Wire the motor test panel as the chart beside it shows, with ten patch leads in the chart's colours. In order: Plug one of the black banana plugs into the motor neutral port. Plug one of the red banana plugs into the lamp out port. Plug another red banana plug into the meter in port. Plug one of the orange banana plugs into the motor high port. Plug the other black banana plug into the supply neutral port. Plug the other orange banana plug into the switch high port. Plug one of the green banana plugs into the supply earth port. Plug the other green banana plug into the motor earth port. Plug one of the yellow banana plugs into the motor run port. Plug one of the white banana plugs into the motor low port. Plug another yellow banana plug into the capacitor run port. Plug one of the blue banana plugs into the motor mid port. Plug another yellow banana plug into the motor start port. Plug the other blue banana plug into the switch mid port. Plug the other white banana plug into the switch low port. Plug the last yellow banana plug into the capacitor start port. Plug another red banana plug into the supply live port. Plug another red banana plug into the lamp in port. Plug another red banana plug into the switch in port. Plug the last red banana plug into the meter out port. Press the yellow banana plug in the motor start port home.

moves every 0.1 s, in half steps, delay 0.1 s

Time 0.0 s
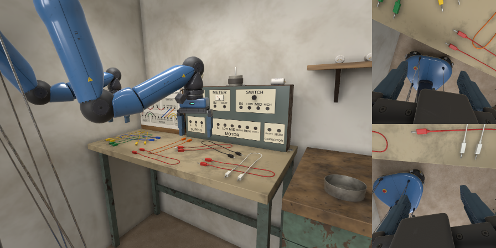C513 R505558428500600500593500464094e437523393 L411558508500600500593500464094e353513454

hold
R500504500 L500504500
R500518500e500518500 L500518500e500518500
R500536500e500536500 L500536500e500536500
R500546500e498544499 L500546500e498544499
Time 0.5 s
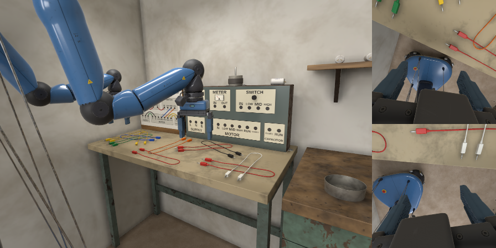C513 R505561427500600500593500464094e437524393 L411561508500600500593500464094e354515454

R500550500e498542499 L500550500e498542499
R500544500e498540499 L500544500e498542499
R500534500e502540501 L500534500e500540500
R500522500e504538501 L498522499e502538501
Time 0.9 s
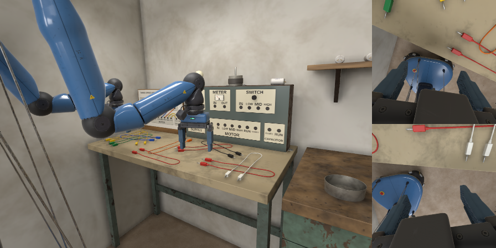C513 R505571428500600500593500464094e437534393 L411571508500600500593500464094e353524454

L498510499
L500500500
hold
R498502499
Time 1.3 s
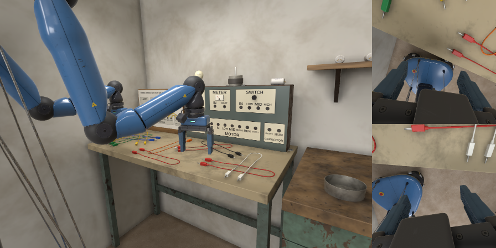C513 R506573428500600500593500464094e438538393 L411573508500600500593500464094e354529454

hold
hold
B503498498
B509495494
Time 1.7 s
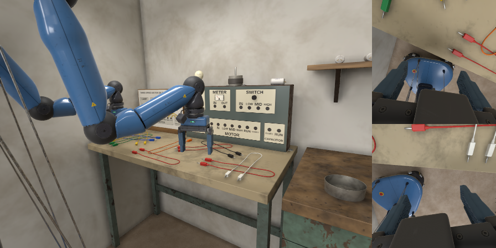C513 R505573428500600500593500464094e437538393 L411573508500600500593500464094e354529454

B514491491
B519488488
B523485485
B526483482
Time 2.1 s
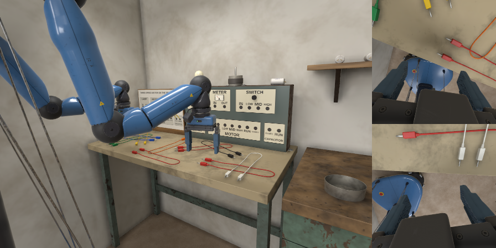C513 R513573428500600500592500461094e443538395 L421573511500600500592500461094e361529458

B529480480
B532479478
B534478476
B535477476
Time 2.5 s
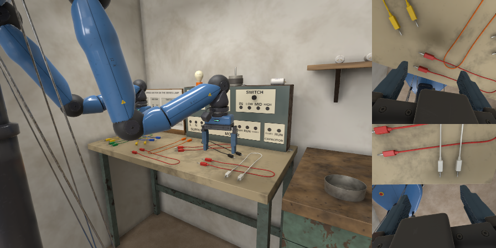C513 R529573427500600500589500455094e456538399 L442573516500600500589500455094e378529467

B535476476
B535477476
B535478476
B533478477
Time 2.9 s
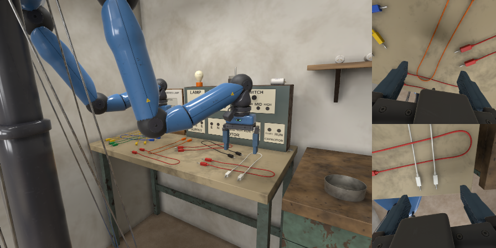C513 R548573426500600500585500448094e472538403 L468573521500600500586500448094e400529477

B530480479
B527482481
B524485484
B520487487
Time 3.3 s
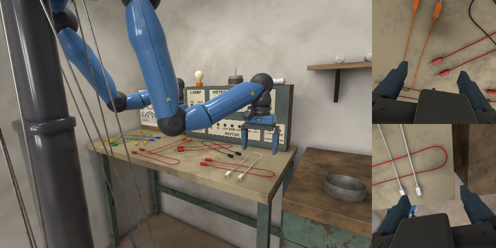C513 R563574423500600500582500443094e487538405 L490573523500600500582500443094e419529484

B515490490
B510493492
B506497496
hold
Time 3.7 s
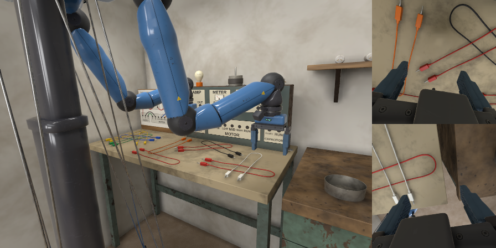C513 R570574422500600500580500440094e495538406 L500574524500600500580500440094e430529487

hold
hold
hold
hold
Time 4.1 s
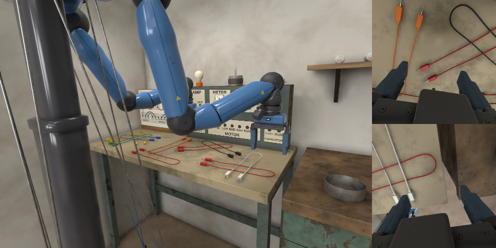C513 R569573422500600500580500440094e495538406 L499573524500600500580500440094e430529487

hold
R498500508503506499500 L488494505503498497496
R495500517505516497492 L469486511508498494485
R490500530506528494500 L441478519516496490500
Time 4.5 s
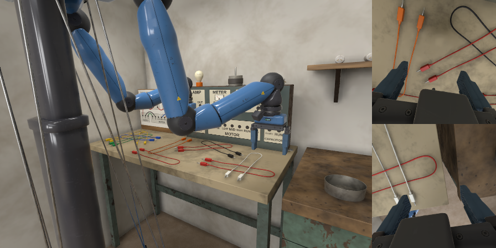C513 R570574423500600501578500437094e495538406 L498572525502600502581500441094e429530487

R489502543510538488486 L421468530524492484473
R486504550511544487500 L409464534527490481500
R487502555511546487487 L405462535529490482473
R489504555509546486500 L404462537531492483500
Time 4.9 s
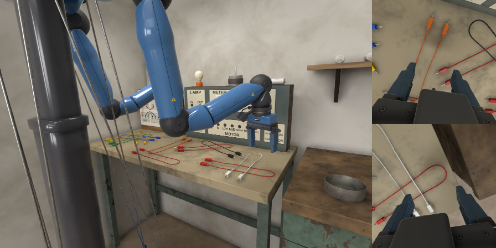C513 R567574433510599506556500417074e489539406 L480565531513597520584500446060e413537480

R489504553509546484494 L404460539531492483487
R489504553507546483500 L404460539531490483500
R489504553505548483493 L402462538530490484489
R489504555504548482500 L406462537530490486500
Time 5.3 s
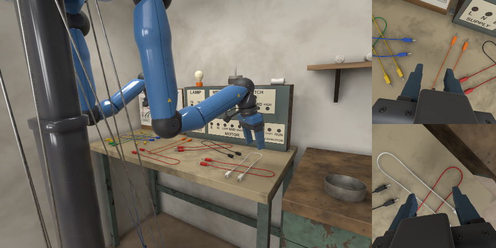C513 R565575445525597505523500403061e483540405 L458556540524587543588500452034e393540468

R489504553501546484494 L416466534530490486496
R491504554501546484500 L437476526522494490500
R491504554499548483493 L461484517514496494500
R491506554497548482500 L482492509
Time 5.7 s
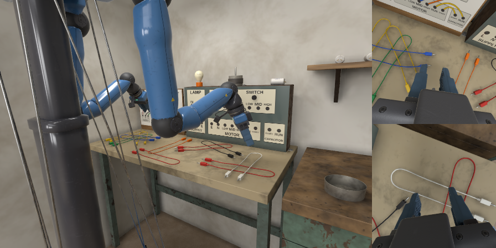C513 R562576457538592494487499401048e483540406 L442550546529575559590500457026e382538454

R489506553497548484494
R489504553494548486500
R489504553492546485493
R489504553492546485500
